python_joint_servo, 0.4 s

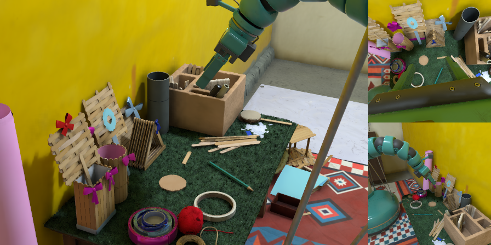R joints -31 7 29 18 -105 26 -38, 685 -58 245, 28 45 -85, 82 -58 -4, 74. Torso joints 460. Camera -193 364 659, 81 -34 -48, -38 -93 3
arm.servo_j([-0.541, 0.130, 0.503, 0.318, -1.841, 0.455, -0.658])
arm.gripper.move(0.074)
torso.move(0.460)

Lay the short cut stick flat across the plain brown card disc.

arm.servo_j([-0.662, 0.175, 0.515, 0.251, -1.983, 0.472, -0.727])
